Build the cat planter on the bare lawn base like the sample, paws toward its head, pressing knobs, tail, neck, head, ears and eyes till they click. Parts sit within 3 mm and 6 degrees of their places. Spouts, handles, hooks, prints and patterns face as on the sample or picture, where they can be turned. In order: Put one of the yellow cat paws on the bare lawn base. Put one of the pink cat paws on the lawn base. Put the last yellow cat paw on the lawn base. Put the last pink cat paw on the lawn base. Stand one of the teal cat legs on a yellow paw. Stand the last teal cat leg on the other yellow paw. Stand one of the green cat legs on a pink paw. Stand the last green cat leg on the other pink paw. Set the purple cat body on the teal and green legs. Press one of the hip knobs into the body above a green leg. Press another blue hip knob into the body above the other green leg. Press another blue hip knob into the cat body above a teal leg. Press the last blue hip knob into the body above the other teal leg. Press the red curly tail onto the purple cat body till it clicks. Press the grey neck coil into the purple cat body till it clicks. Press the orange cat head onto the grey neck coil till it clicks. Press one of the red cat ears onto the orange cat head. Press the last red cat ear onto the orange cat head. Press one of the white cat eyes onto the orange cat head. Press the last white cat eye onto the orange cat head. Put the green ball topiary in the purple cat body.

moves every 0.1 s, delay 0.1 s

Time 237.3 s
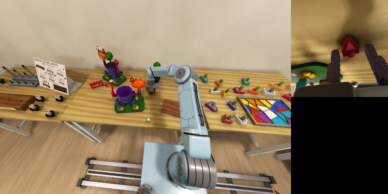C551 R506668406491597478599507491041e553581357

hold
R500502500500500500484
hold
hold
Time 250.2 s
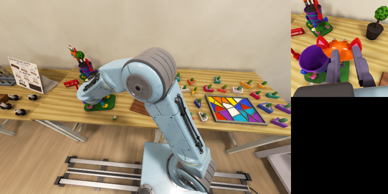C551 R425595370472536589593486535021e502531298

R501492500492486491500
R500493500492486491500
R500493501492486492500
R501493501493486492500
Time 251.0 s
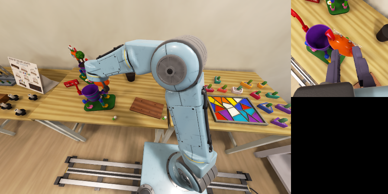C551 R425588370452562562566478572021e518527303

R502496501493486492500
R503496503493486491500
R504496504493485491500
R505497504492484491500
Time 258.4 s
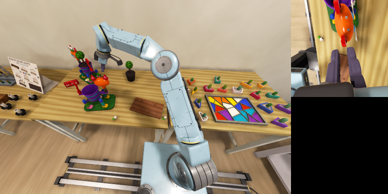C551 R433587378465594496490501600012e518551335

B499521500
B499532500
B500541500
B499549500
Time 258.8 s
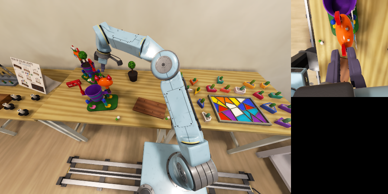C551 R433587378465593496490501600012e518551335

B499556500
B499561500
B498563499
B499564499
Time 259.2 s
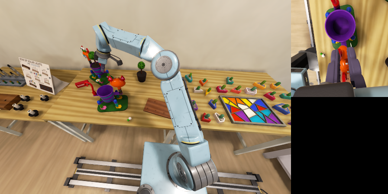C551 R433587378465594495490501600013e515551335

B499562500
B499559500
B499555500
B499549500
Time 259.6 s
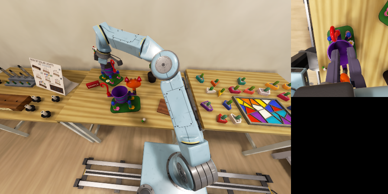C551 R433587378465594496490501600012e518551335

B499540500
B499530500
B500520500
B500509500
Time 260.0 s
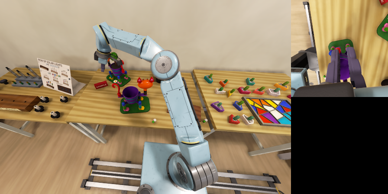C551 R433587378465594496490501600012e519550335

hold
hold
hold
hold
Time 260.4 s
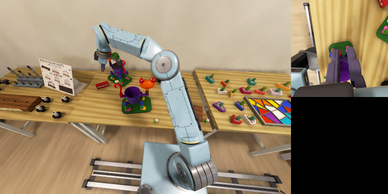C551 R433587378465594496490501600012e518551335

hold
hold
R507494493499501500500
R515487485498503499500
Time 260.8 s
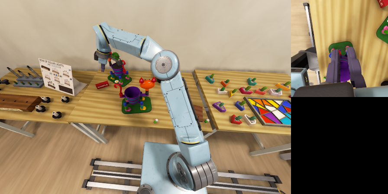C551 R434587377465594495490501600013e518551334

R524483479495508497500
R527484475492512496523
R530486476490514496500
R530489478489515495500
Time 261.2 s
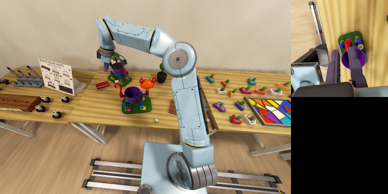C551 R444580368468594492504510599018e527542329

R531492480489515495500
R531493480489515495500
R533494481489515495500
R532496482490515495500e522486483
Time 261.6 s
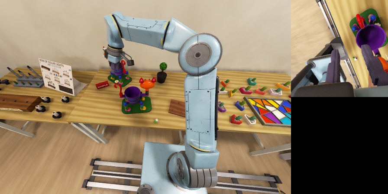C551 R457576359472595483528524593035e537533321

R533497482490515495500
R534498482489515495500
R533501484489514495500
R533504485489514495500
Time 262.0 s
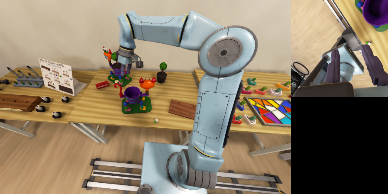C551 R472575351475593475550535579035e547527313

R534506485489515495500
R533508485490515495500
R531511486490515495500
R530515487490514495500
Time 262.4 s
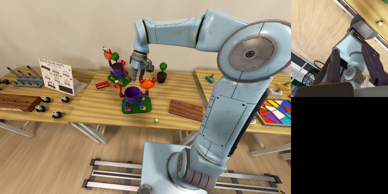C551 R486578345475591466569541560036e553522303

R529518489489514495500
R528521490489515495500
R525525492490515495500
R521528493490514495500
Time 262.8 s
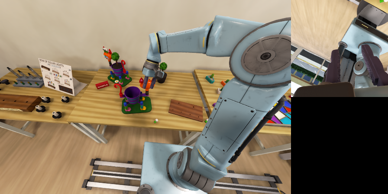C551 R499587340473586458583544535036e556519296

R518530495490514495500
R516532497490515495500
R513532497490515495500e510508517
R511534498490515495500
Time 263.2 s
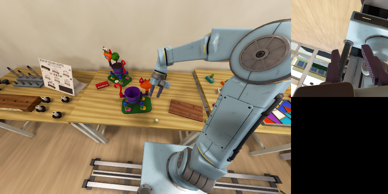C551 R506600338469582451591540509036e558521299

R510535500490515495500
R508535500490515495500
R507535500490515495500
R506534500490514495500
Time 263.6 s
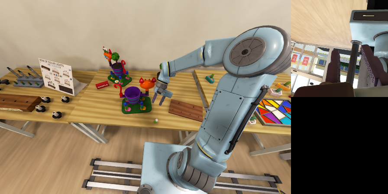C551 R510616337463576447593533482036e563526308

R505535501490515495500
R505536502490515495500
R504535502490515495500
R503535502490515495500
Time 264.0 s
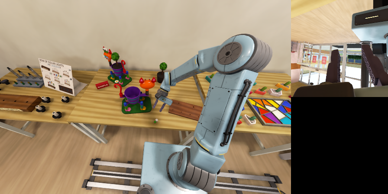C551 R512631338456570444588521457036e565533320

R503536502490515495500
R503536502490514495500
R502540502491513495500
R502541502493512496500
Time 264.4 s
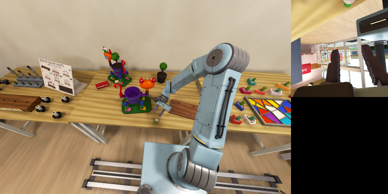C551 R514647339449565444577506437036e567543331

R503534501495507498500e508527521
R503525500498503499500e506521515
R502514500e503510507
Re500502502
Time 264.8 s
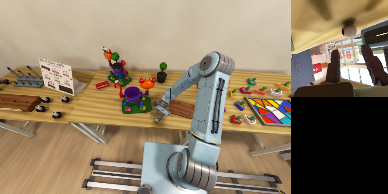C551 R514661339446563445571500430036e570555341

hold
hold
R501506498501500499500
R503513496
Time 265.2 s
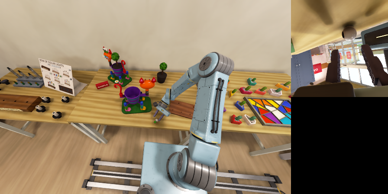C551 R515661339446564445571500430035e570556341

R503516496501500499500
R503515497
R502512497501500499500
R502509498
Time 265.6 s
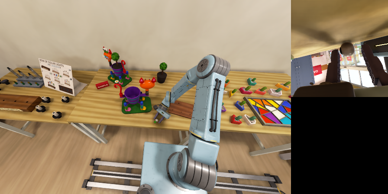C551 R516668337447565446571500430036e570559344

R502505499
R501502500
R500502500500500500490
R500502500500500500490
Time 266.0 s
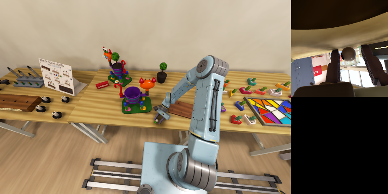C551 R516669337447566446571500430035e570561345

R500502500500500500490
R501502500500500500488
hold
hold
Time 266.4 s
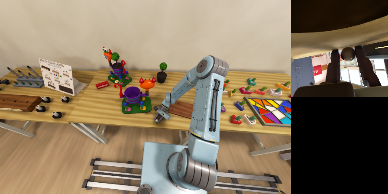C551 R516669337447565446571500430025e570561345

hold
hold
hold
hold
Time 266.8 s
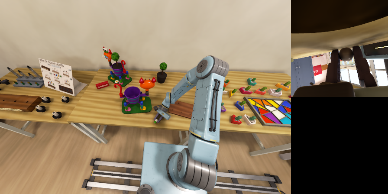C551 R516669337446565446571500430021e571561345

R500502500
hold
R500502500501499499490
hold
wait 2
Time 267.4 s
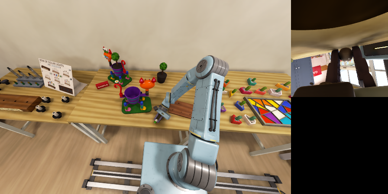C551 R516669337447565446572500430021e570561345

hold
R500491500
R500478500500501499500
R500464501501503497500
R500456502502504494500
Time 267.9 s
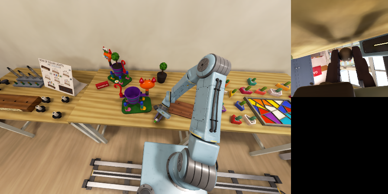C551 R516665337448566446571499430021e569557342

R499456502504506490500
R499460503505509487500
R500463504504510486500
R500463504504509485500
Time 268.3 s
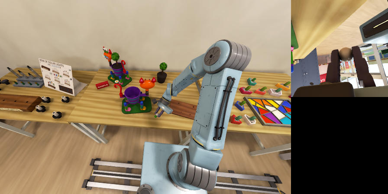C551 R516647338453576455564494423021e561537326

R500463504505509485500
R500463505505509486500
R500463505505509486500
R500464505505509485500
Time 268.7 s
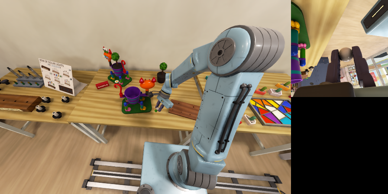C551 R517630340466588467550487414021e551523306

R499463505505509485500
R499463507505510486500
R498463508505510486500
R498464509504509485500
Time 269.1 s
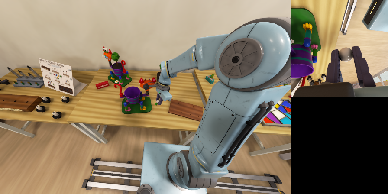C551 R516614342483596477534484407021e545517291

R497465510504509485500
R496465513505509485500
R494466516505509485500
R491469519505510485500
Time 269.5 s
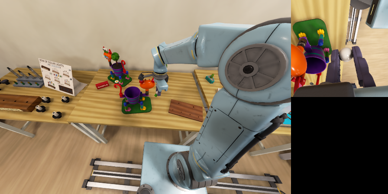C551 R515598347502599486517485403021e543516285

R489474524505510485500
R487478527505509485500
R485485530504509485500
R483492532505509485500
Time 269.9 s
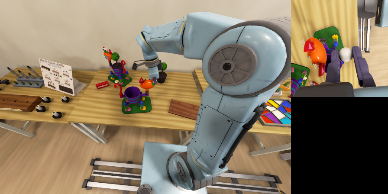C551 R510586357523597491500491400021e538518291

R483498533505509485500
R483503533504508485500e474524538
R484512531504508486500
R486520527504507488500
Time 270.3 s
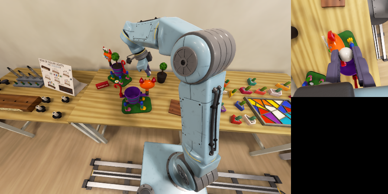C551 R503584371543590493485500401021e527526307

R491523517503504493500
R497521508501501497500
R500512502
hold
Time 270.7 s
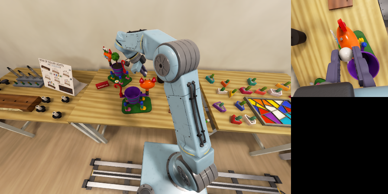C551 R499593379553584493478506403021e519534317

R500500499500500501500
hold
hold
R501504500500501499500
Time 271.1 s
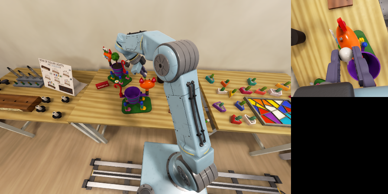C551 R499594379553585494478506403021e519534317

R502507500
hold
hold
R500500500
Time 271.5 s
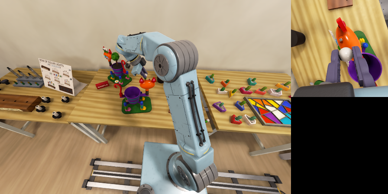C551 R499596379553584493477506403021e519535317

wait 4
R500501500
hold
R500501500
R500501500
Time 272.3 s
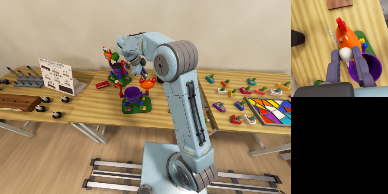C551 R499596379553584493477506403021e519535317

R500502500
R500503500
R500504500
hold
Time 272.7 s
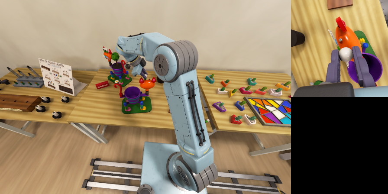C551 R499597379553584493477506403021e519535318

hold
hold
R500503500
R499505500
R499506500
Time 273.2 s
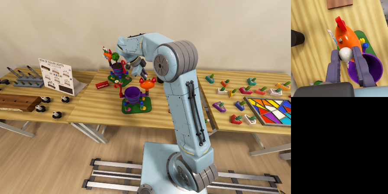C551 R499598379553584493477506403021e519535318

R500506500
R501506500
R500507501
R500507501
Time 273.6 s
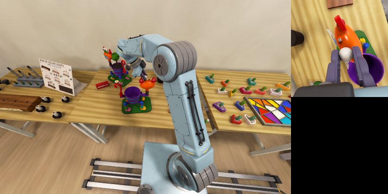C551 R499599379554584493477507403021e519536318

hold
hold
R499503500499500499500
R498500500
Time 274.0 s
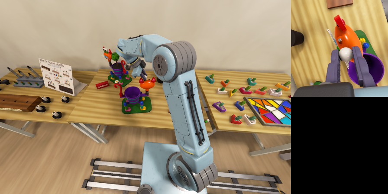C551 R499599379554584493477506403021e518536319

hold
R500500500500500500500
hold
R501500500500500500510
R501500500500500500507
hold
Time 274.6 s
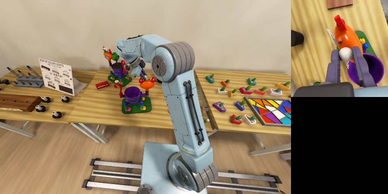C551 R499599379555583493477506403021e518536319

hold
hold
hold
hold
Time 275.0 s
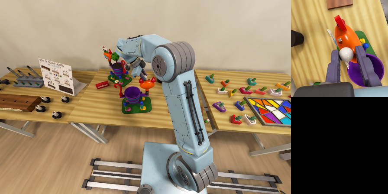C551 R499599379555583492477506403028e518536319

hold
R500500502
R501500503
hold
hold
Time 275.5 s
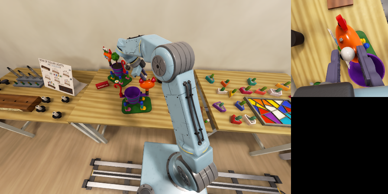C551 R499599380555583492478506403028e518536319

hold
R496489501
R494478500
R506472495500499500500
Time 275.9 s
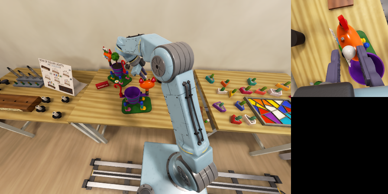C551 R498596380555583492477506403028e517537319

R524472491499498501507
R539479487499497503500
R546490484499495504500
R549495483499495504500
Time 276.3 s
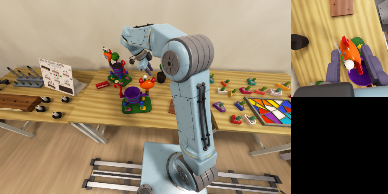C551 R510586376552585494481504402035e524530312

R550497483499495504500
R550499483499494504500
R549500483499494504500
R550501483499495504500
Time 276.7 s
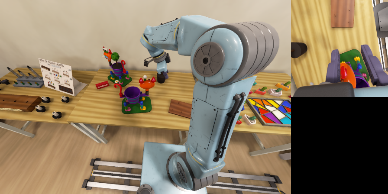C551 R532585368548588497490502401035e537520298

R549503483499495504500
R550505483499495504500
R550507483499495504500
R548510483499494504500
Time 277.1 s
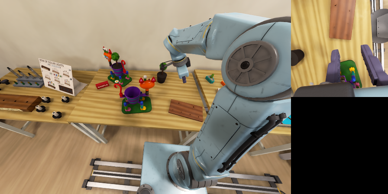C551 R554587361542591500498501400035e545516286

R547512484500494504500
R547516484500495504500
R546520484499495504500
R543524485499494504500
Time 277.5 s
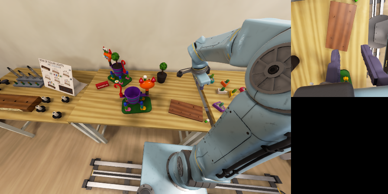C551 R575593354536593502506500400035e549514278

R541528486499494504500
R538533487499495504500
R534537488499495503500
R531542489499494503500
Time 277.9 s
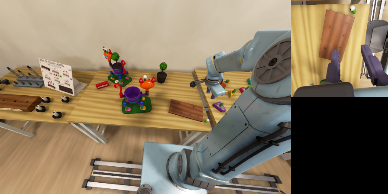C551 R592606348529595504515499401035e553515280

R527545490499494504500
R523546492499495504500e524510526
R521547493499495504500
R519549493499494504500
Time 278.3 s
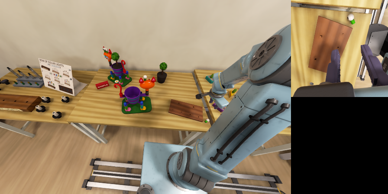C551 R604626344523597505523499403035e561518290

R516549494500494504500
R513549494500496503500
R512546495499497502500
R508536497499498501500
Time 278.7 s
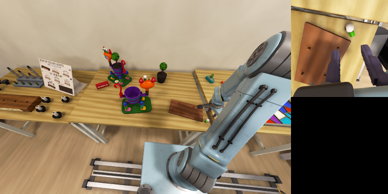C551 R610648342517598506531500405035e574526304

R506524497
R502512498
hold
hold
